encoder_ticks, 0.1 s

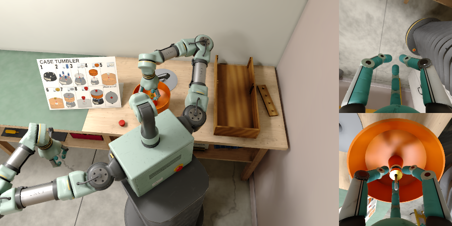R joints 107 48 -87 134 -109 114 98, 346 -193 183, 0 0 -100, -66 76 0, 35, tips 0 -26 147, 22 13 146, -22 13 146. L joints 112 76 -100 137 -117 115 -63, 314 340 141, 0 1 -100, 8 -100 -1, 20, tips 0 18 147, 15 -9 147, -15 -9 146. Torso joints 343. Base. Camera -389 191 1238, 46 -31 -83, -58 -82 -2
3261,2593,1059,3567,803,3351,3159,35,0,-26,147,22,13,146,-22,13,146,3317,2918,911,3607,715,3361,1328,20,0,18,147,15,-9,147,-15,-9,146,343,0,0,2048

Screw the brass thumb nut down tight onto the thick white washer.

3291,2595,1022,3567,825,3316,2753,36,0,-25,147,22,13,146,-22,13,146,3317,2917,911,3607,715,3362,1328,20,0,18,147,15,-9,147,-15,-9,146,342,0,0,2048
